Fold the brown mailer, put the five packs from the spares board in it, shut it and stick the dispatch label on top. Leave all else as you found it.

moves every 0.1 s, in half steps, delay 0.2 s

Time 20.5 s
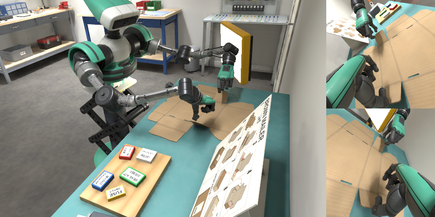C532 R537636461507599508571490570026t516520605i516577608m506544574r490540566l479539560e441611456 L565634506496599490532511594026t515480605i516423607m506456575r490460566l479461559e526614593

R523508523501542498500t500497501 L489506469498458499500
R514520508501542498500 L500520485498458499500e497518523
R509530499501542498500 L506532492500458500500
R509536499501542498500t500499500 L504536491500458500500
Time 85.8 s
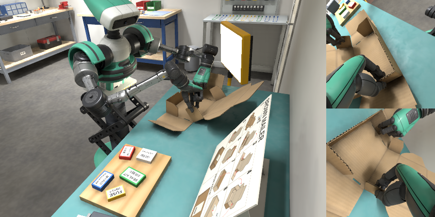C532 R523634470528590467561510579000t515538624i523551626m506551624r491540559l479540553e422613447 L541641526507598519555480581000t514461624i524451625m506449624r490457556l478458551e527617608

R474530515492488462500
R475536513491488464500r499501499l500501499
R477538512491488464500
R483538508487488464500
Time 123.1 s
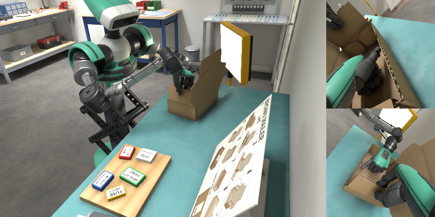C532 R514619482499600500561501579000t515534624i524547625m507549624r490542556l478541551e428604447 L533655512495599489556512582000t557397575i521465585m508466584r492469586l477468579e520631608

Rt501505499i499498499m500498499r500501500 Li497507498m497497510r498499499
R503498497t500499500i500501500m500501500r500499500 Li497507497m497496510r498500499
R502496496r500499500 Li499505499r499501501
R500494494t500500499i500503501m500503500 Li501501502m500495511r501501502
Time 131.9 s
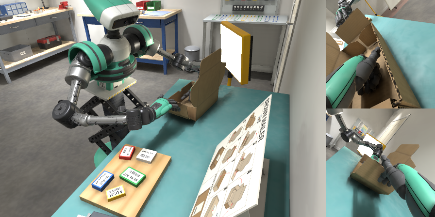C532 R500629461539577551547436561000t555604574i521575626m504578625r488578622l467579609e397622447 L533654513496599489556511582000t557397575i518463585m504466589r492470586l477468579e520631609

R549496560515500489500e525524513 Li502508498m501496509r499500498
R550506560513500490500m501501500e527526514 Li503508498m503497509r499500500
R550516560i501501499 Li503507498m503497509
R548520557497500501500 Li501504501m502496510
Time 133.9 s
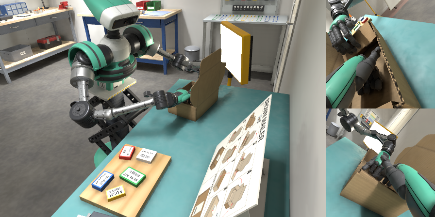C532 R516639485527588538553453571000t556604574i523576624m504576625r488576622l466576610e412624449 L533655512495599490556511582000t557397575i520474584m507468588r491470584l477468579e520631608

Ri500491501r500487498l501487498 Li499492502m498492512r500498503
Ri500491501r501486497l503489498 Li501492503r500499502
Ri499489499m500498500r502485496 Li502496504r501499500
Ri499489497m500498500r502485495l504491498 Li503501505m502495510r501500499
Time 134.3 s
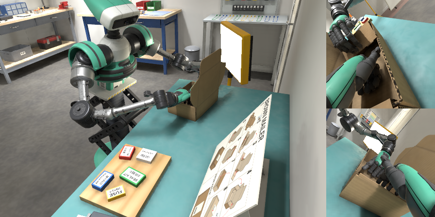C532 R517639486528588538553453571000t555604574i523565626m504568626r486563622l466556608e412624449 L533654513495599489556511582000t557397575i518464585m503466589r491469586l477468579e520631609

R501508492499500502500i499491498l504490497 Li502506500m503497508r501501497
Rl504490496 Li503508498m503499507
Ri499494499 Li502508498m503499506r500501499
Rr502491496l502493496 Li500508497m502499506r499500501
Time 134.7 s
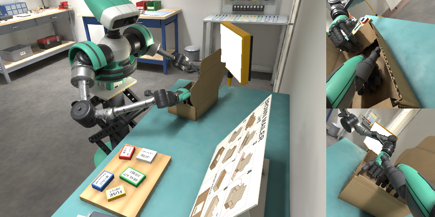C532 R517639487528588538552453572000t555604574i522560626m504566626r486558621l469550607e413624449 L533654513495599489556512582000t557397575i521469585m506467589r492469584l477468579e520631608

Rl501495497 Li496504499m500498507
Ri500495498l500497497 Li496498501m497498508
Rl500499498 Li497494502m496496509r500500502
R500512489l500500499 Li500494502m497495510r500499503
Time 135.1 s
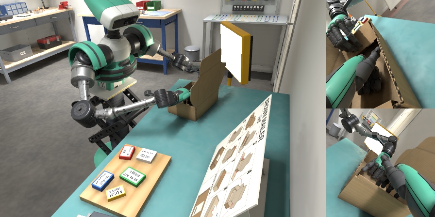C532 R517639487528588538551453572000t555604574i522560626m504566626r487557621l468549605e413624449 L533655512495599490556511582000t557397575i518474583m507469587r491470584l477468579e520631608

R500518494501502503500l501502501 Li502493503m498493511
R503522497l501503502 Li503493504m499493512
R504526502r501492497l501502502 Li502493506m500492512
R507522503500500500500i499495499r501492496l500501502 Li501496507m501492512r500500501
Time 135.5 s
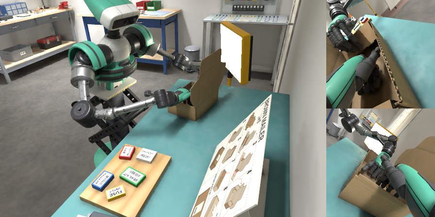C532 R517640487527588538552453572000t555604574i522558625m504566626r487555620l469552606e413625450 L533655513496599489556511582000t557397575i520467584m504468588r491469585l477468579e520631608

R508528506497500503500r501492496l499499500e502500501 Li500499506m502492512r501500500
R507532503491500505500r501492496 Li499502503m502493511r501501499
R504532495486502512500r501494497 Li497505500r501501497
R501526492483502515500 Li496507498m501494510r500501498
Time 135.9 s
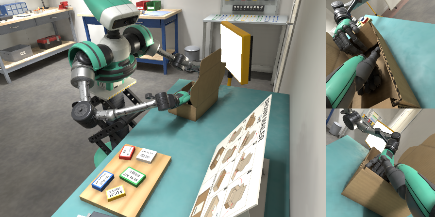C532 R517645488526590534552457574000t555604574i521553624m504566626r488547616l468552607e413625450 L533654513495599489556512582000t557397575i520467587m506467589r492469585l477468579e520631608

R498526488480502517500 Li496507497m500494510r499500500
R498526488483500515500 Lm499494509
R499524491490500509500 Li501500498m497495509
Li503496500
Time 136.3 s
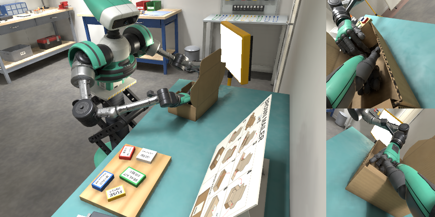C532 R517647487518596523556471578000t555604574i521553624m504566626r488546615l468552607e416622449 L533655513495599489556511582000t557397575i516474584m508467589r491470584l477468579e520631608

Li503495502m497496509
Rt501499501 Lm498496509r500499501
Ri499490496m500497499r502487490l502494496 Li500497503
Ri499487493m501482492r502486489l504489494 Li500496505m500497509r500498502
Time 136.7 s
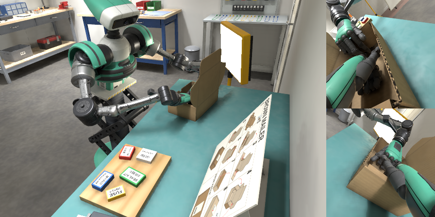C532 R516648486517596521556473578000t555604574i521553624m504566626r488546615l468552607e416621449 L533655513495599489556511582000t557397575i519470584m504467588r491470584l477468579e520631608

Ri499491495m501483491l504490494 Li500495506m502497509
Ri500497497m501483490r501490492l503493494 Li501495507m503497508
Ri500499497m501486489r501493494l503494495 Li501496507m503498508r501500501
Ri500498497m501490490r501494495l503494494 Li501498507m502498508r501501500
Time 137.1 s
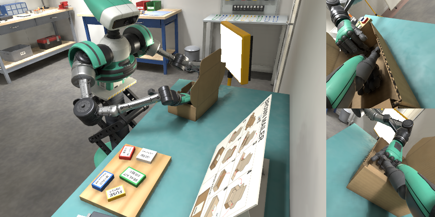C532 R516648487516596521556473578000t555604574i520542618m505547617r490540611l472541601e417621449 L533655513495599489556511582000t557397575i519468585m505467588r491468585l477468579e520631608

Ri500497496m500494492l503493493 Li500499506r500502499
Rt501500500i500496495m500495492 Li500500505m499498507r499502498
Li499500503m497498506r499501499
Li499500501
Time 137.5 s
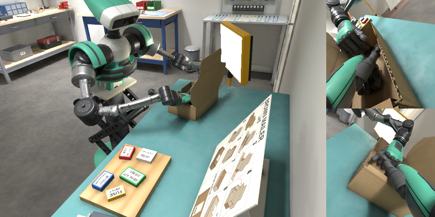C532 R516648487515596522556473579000t556604574i520538612m505538607r490538609l474538597e417621449 L533654513495599490556511582000t557397575i520470587m507468589r491470584l477468579e520631608

Li498499499m497497506r500499500
Li499499498m498495506
Li500498498m499494507
Li502499500m501493509r500500501
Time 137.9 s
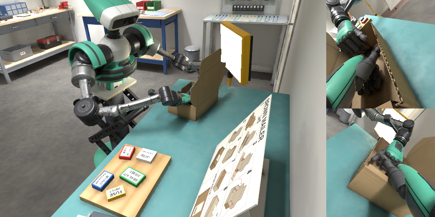C532 R516648487516596522556473579000t557604574i520537611m505538606r490537609l474538596e417621449 L533655512495599490556511582000t557397575i518469583m503468586r491470584l477468579e520631608

R502516490 Li503499502m503493511r500499502
R502522490500502500500 Li503500505m502493512
R502526490499502502500 Li502500506m502493512r501499503
R502530490497502501500m501497493r501496496 Li500501505r501500502
R502534490497502501500m501497493r501494494 Li498501505m500494511
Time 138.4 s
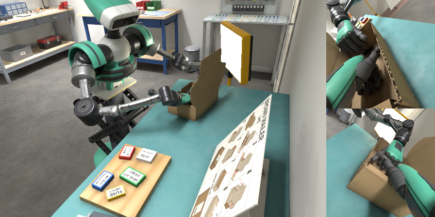C532 R516648487515597521556474579000t556604574i520537611m505537605r490536608l474537596e417621449 L533655513495599489556511582000t557397575i521469585m506467587r491469585l477468579e520631608

R501538492m501497493r501493493 Li497501503m497495510r500501499
R501542492499502502500m500498493r501493493l501497497 Li497500501m497496509r499501498
R500544489499500502500m500499495r501493492l501496496 Li497499499m497497509
R500544489m499499497r501493491l501496495 Li498497497m497497508
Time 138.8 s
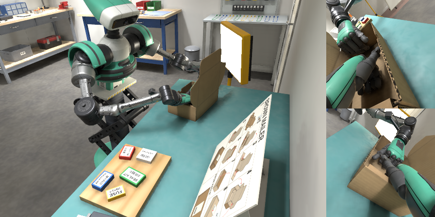C532 R516649487514597518557477579000t556604574i520537611m506535598r491532604l475535594e418621449 L533654513495599490556511582000t557397575i519471587m506467589r491470585l477468579e520630608

Li500497497m498498508r500499500
R500542489501502498500m500500504 Li502497498m499498507
Rm500501506 Li504498500m502498508
Rm501501506 L506538502i502501502m503497508
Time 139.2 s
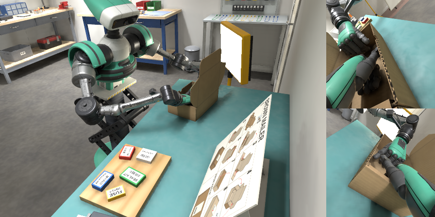C532 R516650487512598518556479580000t556604574i520537611m505535596r491531603l475533592e419621449 L533655513495599489556511582000t557397575i517468583m503468588r491470585l477468579e520631608

Rm500501502 Li500502503m503497509r500500501
Rm500500499 Li499504502m502496510
R501538487 Li499504502m501495510
R501526492501502498500 Li499503502m499494510
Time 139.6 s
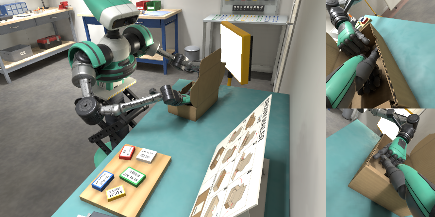C532 R516650487512598517557479580000t556604574i520537611m506536602r491532603l475533592e419621449 L533655513495599489556511582000t557397575i519469585m507468588r491469585l477468579e520631608

R504512500500500500500 Li499501503
R510490507 Li500498503m497493511
R513468514502500496500 L505536504i500496502m497492511
R516450513502502494500r501495494l500499498e509482495 L507502505507500503500i501493502m498491512r500500499
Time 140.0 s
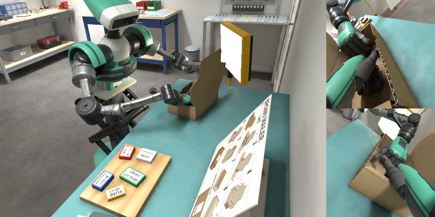C532 R517650488510598516556481581000t556604574i520537611m506536601r491529600l475532590e420620449 L533655512495599490556511582000t557397575i519472585m507468588r491470585l477468579e520631608

R514446508504504495500r500497496l500499499e507478494 L511456505510500502500i502492503m499491513
R509450499 L513426505i501496501
R500468500 L509438504i500502499m501502497
R497488501 Li499504498m501506491r500500501
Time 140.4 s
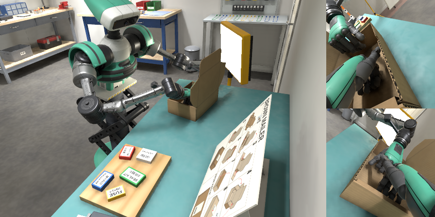C532 R519641489512598518557479579000t556604574i520537611m506536601r492524594l476530588e422617448 L535649513495600494556508582000t557397575i520465587m504460599r491469584l477468579e522627607

Li500504498m501506490
Li500502499m501504494
hold
R495484496500502500500 L505476509500498500500
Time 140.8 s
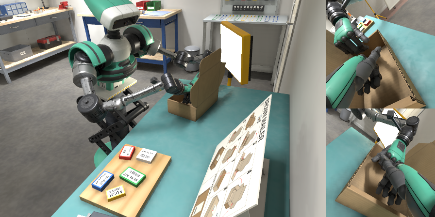C532 R519638489513598518557478579000t556604574i520537611m506536601r492524594l476530588e422616448 L535644514495600494556508582000t557397575i520469585m505466590r491470585l477468579e522626606

R486458487501508503500 L517434527499494502500
R478436480500512504500 L528400542499488502500
R473432476501516507500 L532396553500486504500
R468430467501520509500 L537404561501480507500
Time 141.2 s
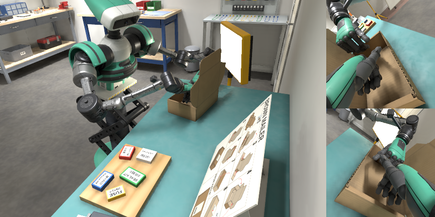C532 R517631487512598517561479576000t556604574i520537611m506536601r492524594l476530588e420613447 L538633518494600493553509585000t557397575i520469585m506467589r491470585l477468579e524622608

R456430455501526513500 L546418571502472510500
R450432449500530515500 L548432577504468510500
R450438449500530515500 L544440575504470510500
R462454462499524513500 L534454558503476508500
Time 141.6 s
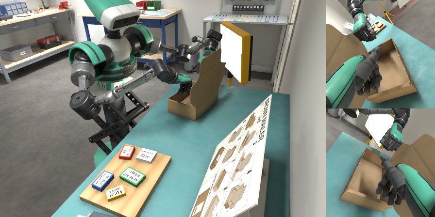C532 R510618480508598516572483567000t556604574i520537611m506536601r492524594l476530588e414607443 L545617530491599493539510591000t557397575i520469585m506467589r491470585l477468579e527615616

R479472478499514508500 L521474533500486504500
R493490491e493486497 L508492512
hold
L500500500502500501500
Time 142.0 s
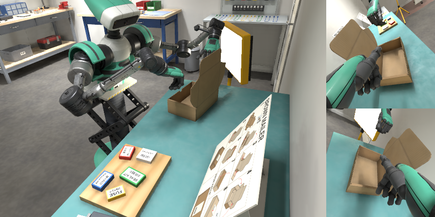C532 R504610473503599514582489556000t556604574i520537611m506536601r492524594l476530588e410602442 L551609540487599492526511596000t557397575i520469585m506467589r491470585l477468579e527612621

hold
hold
hold
hold
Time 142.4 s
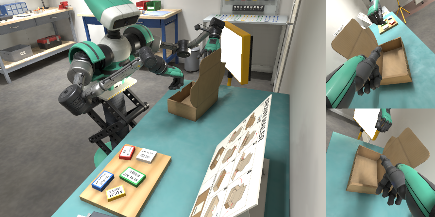C532 R504610473503599514582490556000t556604574i520537611m506536601r492524594l476530588e409602442 L551609540487599493525510596000t557397575i520469585m506467589r491470585l477468579e527612621

R497500501
R495498502
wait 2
R499500502
hold
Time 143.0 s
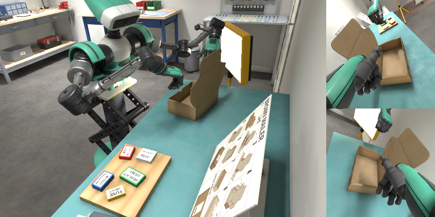C532 R503610473503599514582490556000t556604574i520537611m506536601r492524594l476530588e409602442 L551609540487599493525510596000t557397575i520469585m506467589r491470585l477468579e527612621

hold
L500500500t504503502i500499506m500499501
Lt518524516i501487526m499492512r500500498l501500499
Lt515555536i503458540m499475527r500499495l502499495
Lt487583545i504439531m500449533r500495487l502497488
Lt448590533i503442511m501443522r499493487l502496487
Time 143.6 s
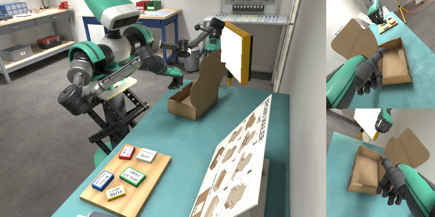C532 R503610473503599514582490556000t556604574i520537611m506536601r492524594l476530588e409602442 L551609540487599493525510596000t573419591i521454614m505458603r491469583l478468577e527612621

Lt448559515i501466498r499492488l501495489
Lt468534500i500485497m501475500
Lt489514497l500497496
Lt493507498l500499499
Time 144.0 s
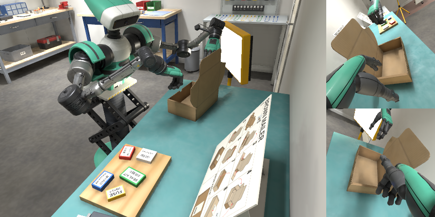C532 R503610473503599514582490556000t556604574i520537611m506536601r492524594l476530588e409602442 L551609540487599493525510596092t523506625i524396625m506400626r490460567l479463562e527612621

Lt494502499l500499499
Rt510492505i500508507m500503503 Ll500499499
Rt521465524i500530516m499517515r500501497l501500497
Rt509433542i502548516m499539523r500505485l503500489
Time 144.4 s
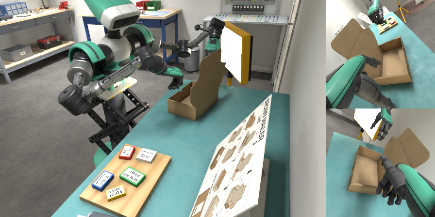C532 R503610473503599514582490556000t562599577i520542616m505538603r492524593l476530588e409602442 L551609540487599493525510596096t515512623i524394624m506394625r490460566l479461560e527612621

Rt471410545i503555506m501552520r499511477l504504480
Rt445419527m502549509r499512480l502508478
Rt453449508i502520495m502533500r499511489l500509484
Rt476475497r499506495l498504494
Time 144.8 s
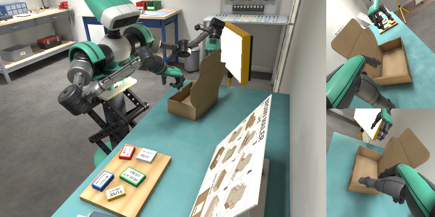C532 R503610473503599514582490556080t534503626i523599626m506596627r491536569l479536564e409602442 L551609540487599493525510596096t515512623i524394624m506394625r490460566l479461560e527612621

Rt492490497m500506499r499503499l500502498
Rt493496498
hold
Rt496499500
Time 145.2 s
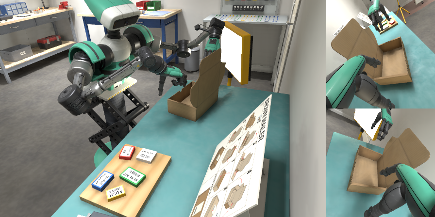C532 R503610473503599514582490556096t517488623i523601626m506606625r490540566l478539560e409602442 L551609540487599493525510596096t515512623i524394624m506394625r490460566l479461560e527612621

hold
hold
hold
hold
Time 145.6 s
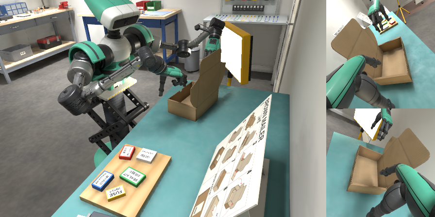C532 R503610473503599514582490556096t515487623i523601626m506606625r490540566l478539560e409602442 L551609540487599493525510596096t515512623i524394624m506394625r490460566l479461560e527612621

R487502486501516503500t501503501i500502499m500499500 L501498507499492502500
R476504470501534503500t501508502i500499500m500496500r500500498l501500499 L505498515500484504500
R466506462499542502500t500502500i500502499m500499500r501500500l501500500 L506496522500478506500
R464506461499542502500i501505498 L504496521500478506500
R466506462500542504500t500497499m500501500r500500501 L504496521500478506500
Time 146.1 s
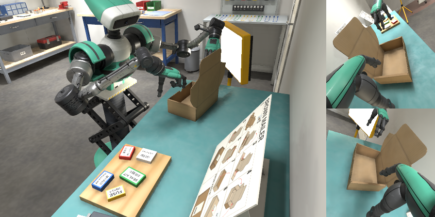C532 R500611470504599514590491543094t515492624i523598627m506604625r490540565l479539559e401601441 L552609542485599492519511598096t515512623i524394624m506394625r490460566l479461560e526612624

R468506463500542504500 L505496519500480506500e492496534
R468508463499542502500 L507496520500480506500
R468506463499542502500 L507498520500480506500
R466504462499540502500 L504496521500480506500
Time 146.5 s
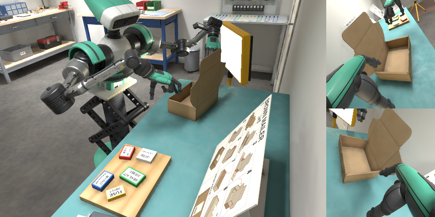C532 R494612462505599512599493516096t515490623i524599626m506605625r490540566l479539560e389598441 L552608546483598489503512599096t515512623i524394624m506394625r490460566l479461560e524612631

R468506463500540504500 L504496521500480506500
R468508463500542504500 L504496521500478506500
R468508463500542504500 L505498519501478507500
R466506462498542504500 L505496519501480507500
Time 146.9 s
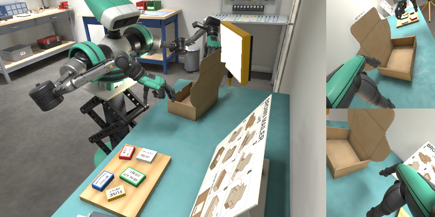C532 R487614454506599510599495487096t515490623i524599626m506605625r490540566l479539560e380595443 L553607550480597486489512599096t515512623i524394624m506394625r490460566l479461560e522612636

R468506463498542504500 L507496520500480506500
R468506463498542504500 L505496519500480506500
R468508463498540504500 L506496522500478506500
R468508463499540502500 L505498519500480506500
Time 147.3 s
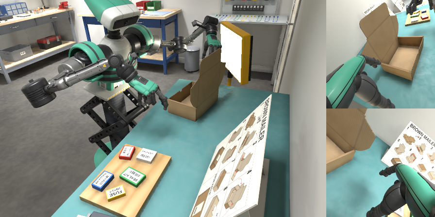C532 R480616445506600507589498455096t515490623i524599626m506605625r490540566l479539560e374592445 L555607554478596482472511595096t515512623i524394624m506394625r490460566l479461560e520611642

R468508463501542503500 L505496519500480506500
R468506463500542504500 L505496519500480506500
R468506463500542504500 L504496521500478506500
R468506463498542504500 L504498521500478506500
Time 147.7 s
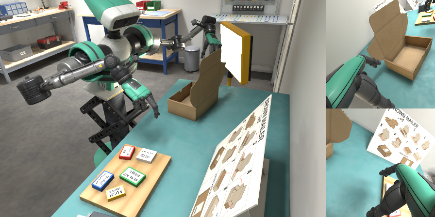C532 R475617439506600506575499434096t515490623i524599626m506605625r490540566l479539560e370591446 L555606557476595479460510591096t515512623i524394624m506394625r490460566l479461560e517609647

R468508463498542504500 L504498521501480509500
R468508463498542504500 L505496519501480509500
R469508461500542504500 L507496520500480506500
R471506462500542504500 L507496520500478506500
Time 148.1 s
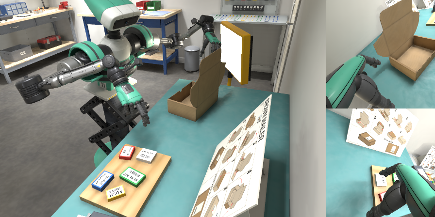C532 R468619430505600503550500413096t515490623i524600626m506605625r490540566l479539560e369590447 L556606562474593475445507583096t515512623i524394624m506394625r490460566l479461560e514607652

R470506463498542504500 L504496521500480506500
R468508463498542504500 L502496520500480506500e479470528
R468508463499540502500 L504498521500480506500e476466531
R469508461501540503500 L505496519500478506500e478462527
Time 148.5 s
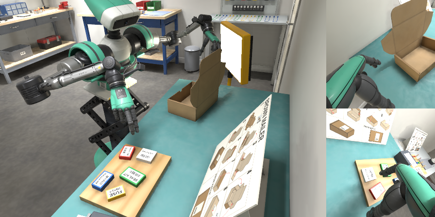C532 R461620422503600501523500403096t515490623i524600626m506605625r490540566l479539560e370591446 L557605566475592471433505574096t515512623i524394624m506394625r490460566l479461560e510602658

R468508463500542504500 L505498519501478507500e475456528
R471508462500542504500 L505496519501480507500e472438531
R472508464498540504500 L503496519500482506500e466428529
R480504476499528502500 L503496514498486504500e473446519
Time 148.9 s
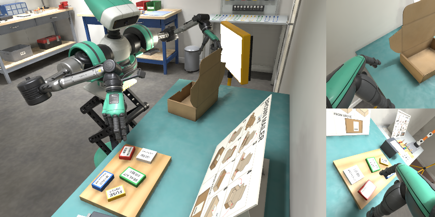C532 R455622415501600501494501400096t515490623i524600626m506605625r490540566l479539560e372592445 L558605569475591468423501563096t515512623i524394624m506394625r490460566l479461560e505593664

R488500488499514502500 Le485472509
hold
hold
hold
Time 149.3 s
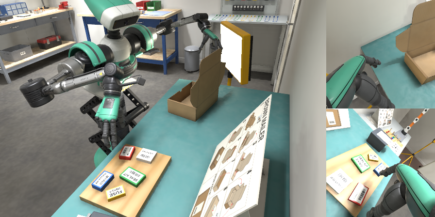C532 R452622411500600500481500402096t515490623i524600626m506605625r490540566l479539560e374594445 L559604571475591465419500558096t515512623i524394624m506394625r490460566l479461560e501586666

hold
hold
R500500500
R514522504t500509501i500499499m500494500
R535560510500498500500i500493499m500489500e520512493
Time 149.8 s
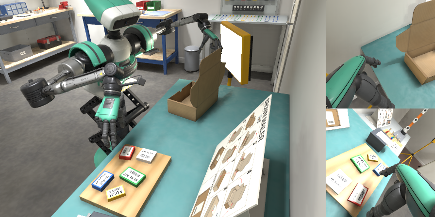C532 R452622411500600500481500402096t515490623i524600626m506605625r490540566l479539560e374594445 L559604571475591466419500558096t515512623i524394624m506394625r490460566l479461560e501586666

R542588513500496500500t500508501m500489500
R529592508t500505500i500496498m500495500
R512578503i500500499m500497500 L499500502
R502550501t500504500m500498500
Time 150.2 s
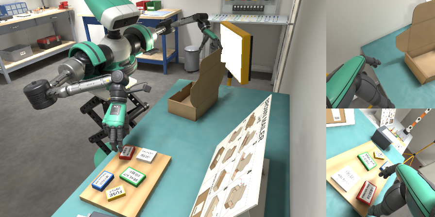C532 R458634413500600500483500401079t515499624i523592626m506594625r490540566l479539560e378597444 L559604571475591466419500558096t515512623i524394624m506394625r490460566l479461560e501586666

R500524500t500501500
hold
R500502500
hold
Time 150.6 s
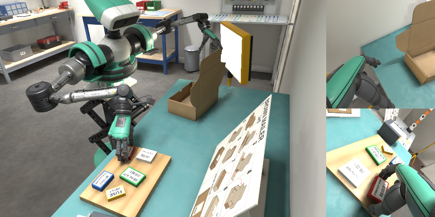C532 R459644413500600500483500401075t516502624i523592625m506592625r490540566l479539560e377598444 L559604571476591466419500558096t515512623i524394624m506394625r490460566l479461560e501585666

hold
Rt499506500i500494500m500494500
Rt499512500i500488500m500489500
Rt500512500i500488500m500488500
Rt500512500i500488500m500488500
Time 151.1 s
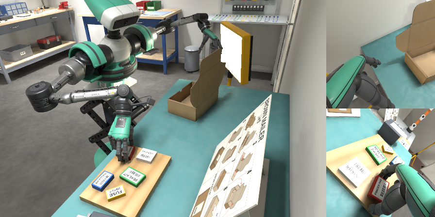C532 R459644413500600500483500401067t515505624i523586625m506587625r490540566l479539560e377598444 L559604571475591466419500558096t515512623i524394624m506394625r490460566l479461560e501585666

Rt500501500i500493500
Rt501507500i500499500m500499500r500500499l500500499
Rt501515499i500497500m500497499r500500497l500500497
Rt501521498i499495499m500496498
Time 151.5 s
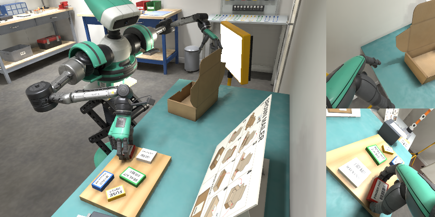C532 R459644413500600500483500401057t515507624i524579626m506579625r490540566l479539560e377598444 L559604571475591466419500558096t515512623i524394624m506394625r490460566l479461560e501585666

Rt501519498m500494498r500500497l501500497
Rt501520498i499490499m500491498r500500497l501501497
Rt501519498r500500497
Rr500500497l500500498
